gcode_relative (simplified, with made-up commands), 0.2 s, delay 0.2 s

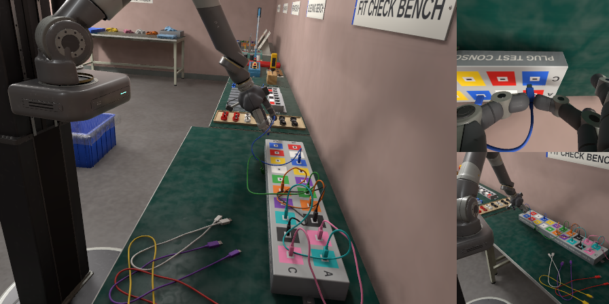R 569 411 868, 49 14 -86, -16 98 7, 5, tips 0 -17 159, 30 94 176, 0 11 161, -30 95 176. Base. Camera 689 -799 1280, -20 90 -39, 97 24 6

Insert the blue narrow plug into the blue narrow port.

G91 G1 X7.1 Y4.4 Z-15.0 A-0.4 B-1.0 C0.1 S0.0
